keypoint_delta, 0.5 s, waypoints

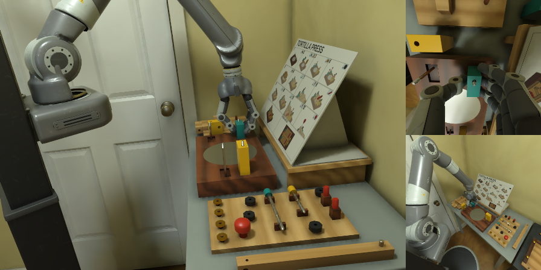R 84 378 1013, 5 100 -3, 100 -5 4, 20, tips 0 -23 175, 30 18 178, 0 20 178, -30 18 178. Base. Camera 461, -4 36 93, 99 11 0

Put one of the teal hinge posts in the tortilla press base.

R500506500515500500485502499t500525489i500486495m500486495r500486495 B500500500
